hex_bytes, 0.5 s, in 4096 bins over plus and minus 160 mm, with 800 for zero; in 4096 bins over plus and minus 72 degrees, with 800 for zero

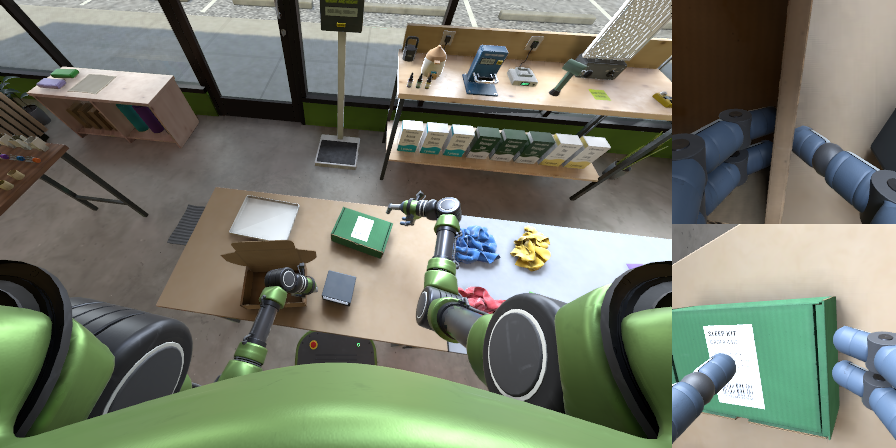R 254 824 507, -28 91 30, 86 38 -34, 59, tips 0 -38 146, 12 38 146, -12 37 147. L -129 945 223, -11 99 6, 99 10 7, 5, tips 0 12 145, 12 -10 147, -12 -10 146. Base. Head 0 60. Camera 1805, 0 87 50, 100 0 0

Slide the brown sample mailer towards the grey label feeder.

8008008008008008008788008008008008008008008008007FE7F9808800800800E7F8008C284080074283A800767829800800800800800
